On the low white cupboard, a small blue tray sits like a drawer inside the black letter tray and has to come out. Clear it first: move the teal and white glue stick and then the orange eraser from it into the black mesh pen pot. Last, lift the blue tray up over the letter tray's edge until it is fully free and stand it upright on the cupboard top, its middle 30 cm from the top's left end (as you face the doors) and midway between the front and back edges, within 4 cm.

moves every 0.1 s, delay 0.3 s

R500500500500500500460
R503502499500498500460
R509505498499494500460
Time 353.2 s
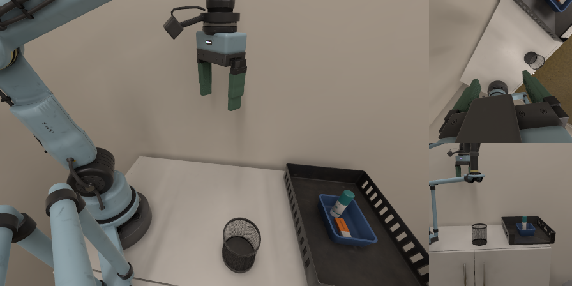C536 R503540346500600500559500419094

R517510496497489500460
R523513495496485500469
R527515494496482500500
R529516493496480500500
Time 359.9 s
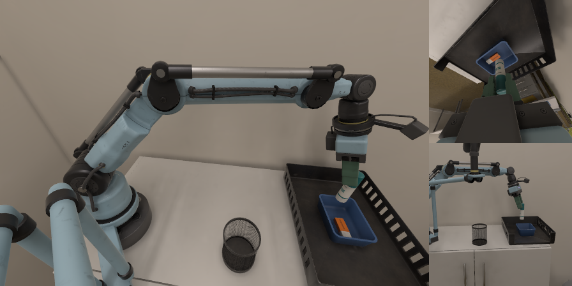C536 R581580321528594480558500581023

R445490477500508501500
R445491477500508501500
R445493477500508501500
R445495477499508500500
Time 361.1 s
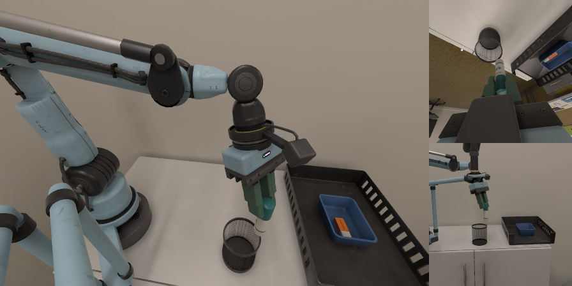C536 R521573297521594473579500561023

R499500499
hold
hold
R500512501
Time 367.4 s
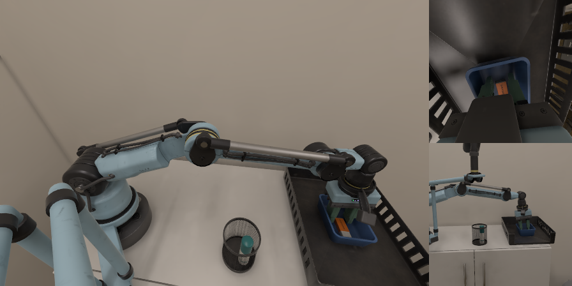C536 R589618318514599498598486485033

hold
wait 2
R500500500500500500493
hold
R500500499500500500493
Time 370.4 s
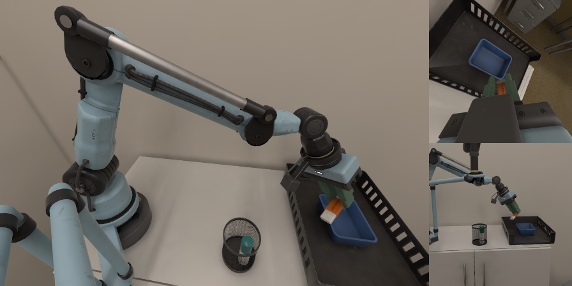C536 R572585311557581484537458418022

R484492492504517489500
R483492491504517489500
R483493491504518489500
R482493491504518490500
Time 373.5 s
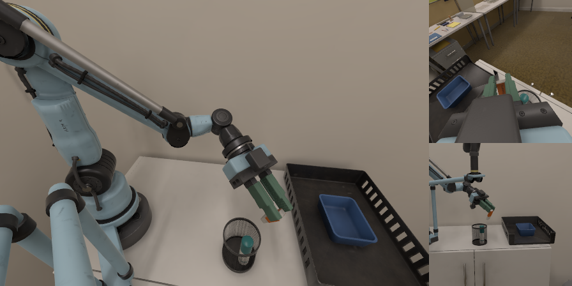C536 R530576296550547427417500444022

R479518499
R490525499
R496529500
R499527500
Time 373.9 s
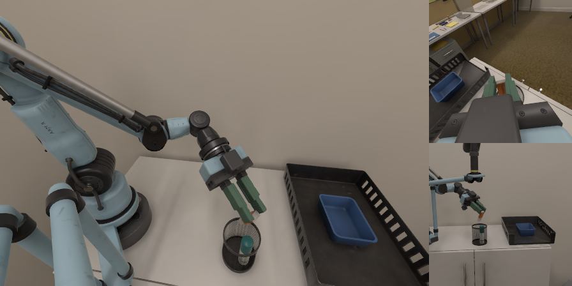C536 R518578296550547427418500443022

R500523500
R500517500
R500512501
hold
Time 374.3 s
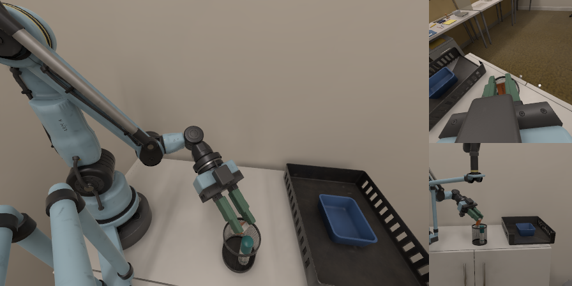C536 R516588296550546427417500444022

R500502500
hold
hold
hold
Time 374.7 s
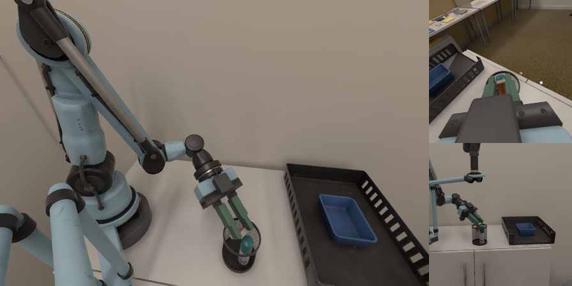C536 R516593296550547427417500444022

R500500500500500500510
R500500500500500500506
hold
hold
hold
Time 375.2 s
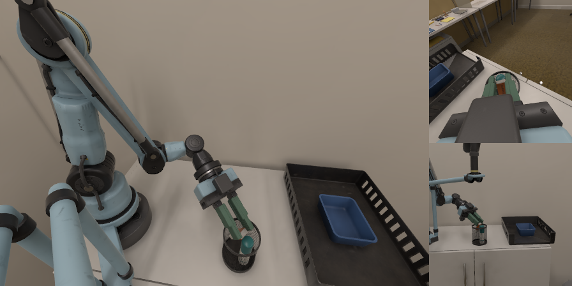C536 R516593296550547427417500444022

hold
R500494501
R500482501
R502474501500501500500
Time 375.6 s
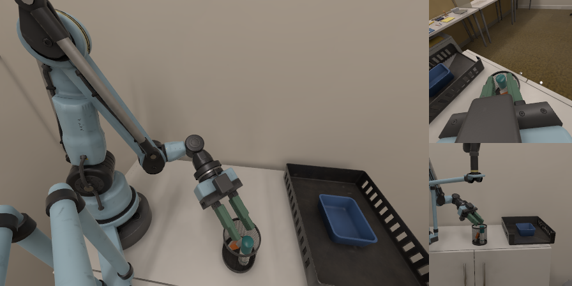C536 R516593296550547427417500444028

R506472502501502500500
R515480505504504500500
R525490509509508501500
R535500512512511501500
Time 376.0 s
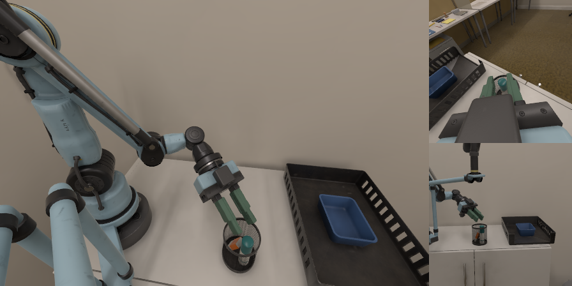C536 R516586296549547427417500444028

R541507515514513501500
R544510516515514500500
R545511517516514501500
R545511516516514501500
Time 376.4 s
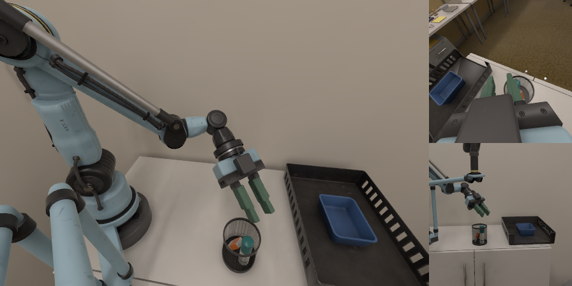C536 R527583300540557428411505455028

R546511517516513501500
R545512516516514500500
R544513516516513500500
R543516516516514501500
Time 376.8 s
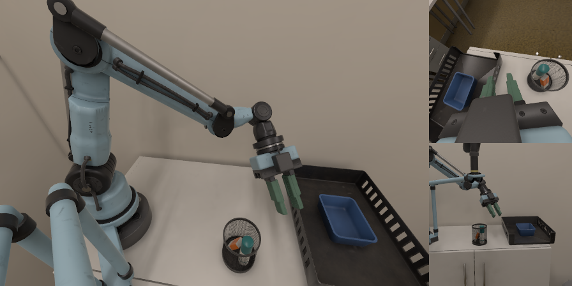C536 R544587306526572435404512475028

R543518516516513501500
R539519514515513501500
R534519512513511500500
R526517510511509500500
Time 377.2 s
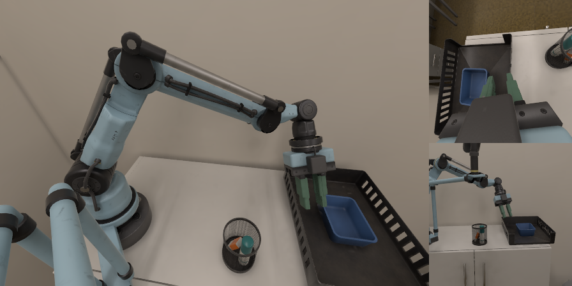C536 R561592312514584448401514496028

R518512507508506500500
R511508504505504500500
R506504502
R503502501501501499500
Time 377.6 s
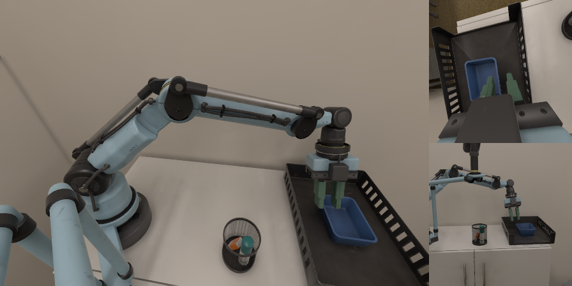C536 R573599317506592461402512513028

hold
hold
hold
R501510500500500500496
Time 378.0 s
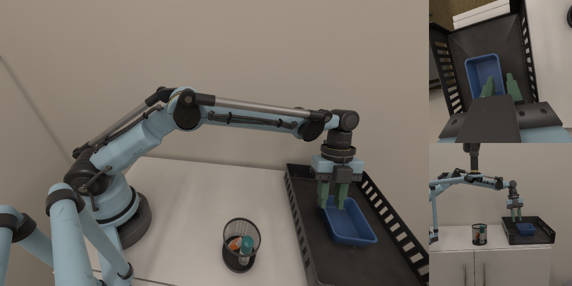C536 R576601318506593464402512516028

R503520499
R503526499
R503525499
R502520500
R502513500
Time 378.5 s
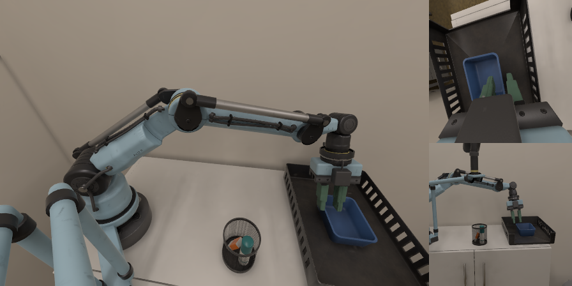C536 R576606317506593464402512516028

R501506500
hold
hold
hold
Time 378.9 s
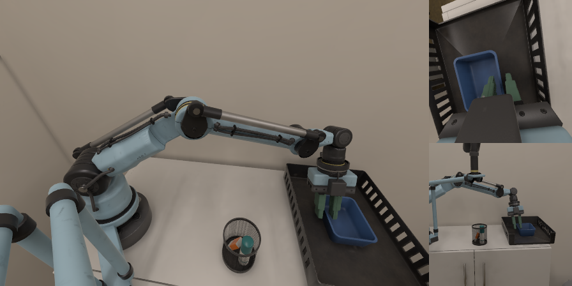C536 R577612317506593464402512516024

R500500500500499500495
hold
hold
hold
R500500500500500500495
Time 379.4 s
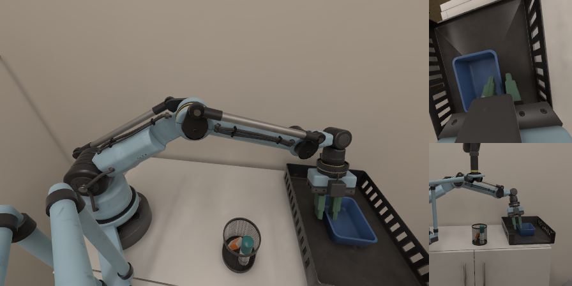C536 R577613317506593465402512515024

hold
R500500500500500500496
hold
R500500500500500500497
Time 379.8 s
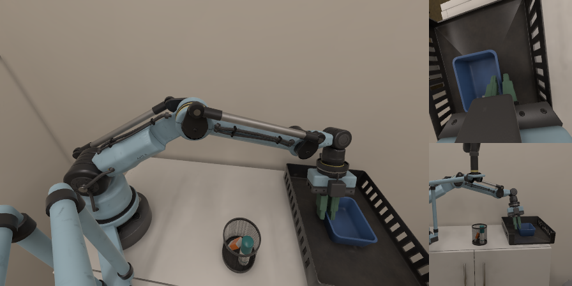C536 R577613317506593465402512515014

hold
R500500500500500500497
hold
R500494500
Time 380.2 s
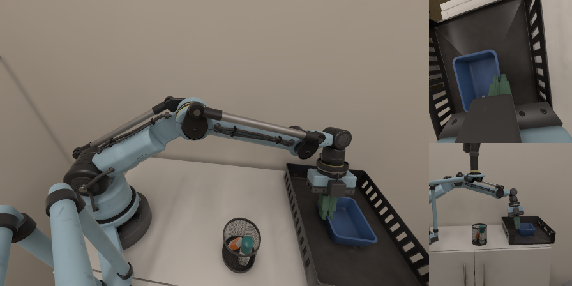C536 R577613317506593465402512515004

R500483500
R500468500
R500455500500500500504
R496452501
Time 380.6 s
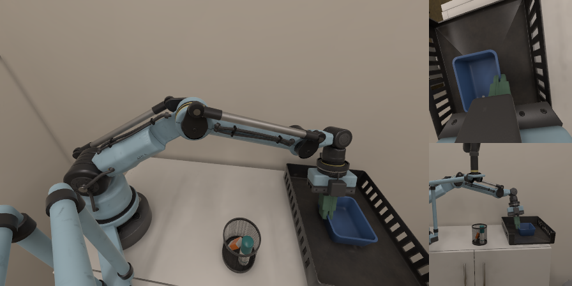C536 R577610317506593465402512515002

R489458501
R478470503
R464484505
R451494508
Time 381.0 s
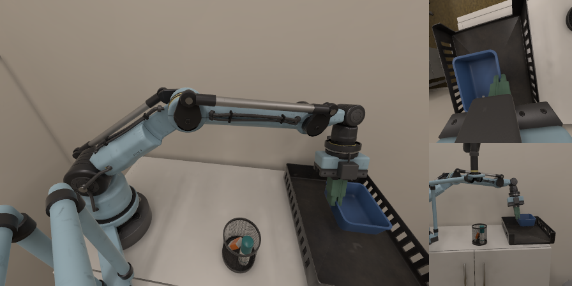C536 R576595317506593465402512515002

R444499508
R441500509
R441501509
R440501509
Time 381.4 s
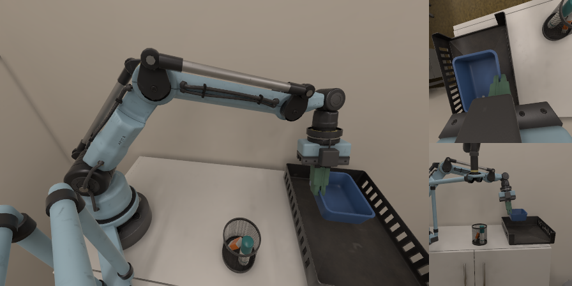C536 R559589320507593465402513515002

R441501509
R440500509
R440500509
R440501509
